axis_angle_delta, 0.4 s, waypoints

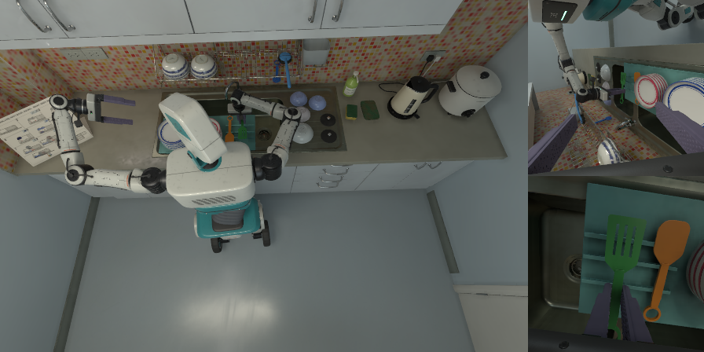R 520 -133 70, 12 -1 -99, 10 100 0, 15. L 402 362 398, 8 -86 -50, -5 50 -86, 128. Base. Camera -392 -174 1350, 39 -3 -92, -12 -99 -2

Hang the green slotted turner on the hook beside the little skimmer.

right position: 3.5 -8.8 5.3; rotation: -0.10 -1.00 0.00 26.8; gripper: 0.0
left position: 0.0 0.0 0.0; rotation: 0.96 -0.04 0.27 0.1
base: 0.0 0.0 0.0
